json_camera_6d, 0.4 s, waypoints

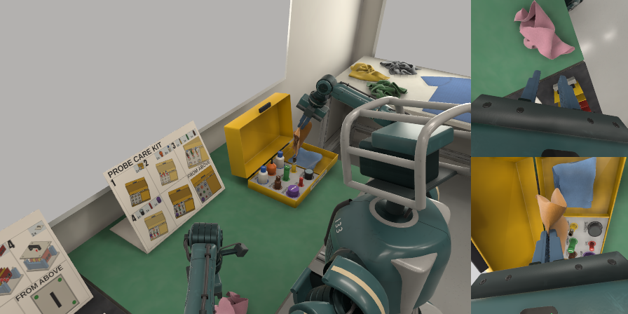R 266 -127 1512, -31 64 70, 82 56 -15, 4. L -65 339 898, -1 82 57, 23 55 -80, 33. Base. Camera 1753, 0 -83 -56
{"right": {"position": [0.266, -0.127, 1.512], "rotation": [0.487, -0.527, 0.697, 0.818, 0.555, -0.151], "gripper": 0.004}, "left": {"position": [-0.065, 0.339, 0.898], "rotation": [0.974, -0.119, 0.195, 0.228, 0.554, -0.801], "gripper": 0.033}, "base": [0.000, 0.000, 0.000]}

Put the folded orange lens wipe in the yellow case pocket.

{"right": {"position": [0.271, -0.135, 1.594], "rotation": [0.568, -0.470, 0.676, 0.751, 0.631, -0.193], "gripper": 0.006}, "left": {"position": [-0.065, 0.338, 0.898], "rotation": [0.974, -0.119, 0.195, 0.228, 0.554, -0.801], "gripper": 0.033}, "base": [0.000, 0.000, 0.000]}
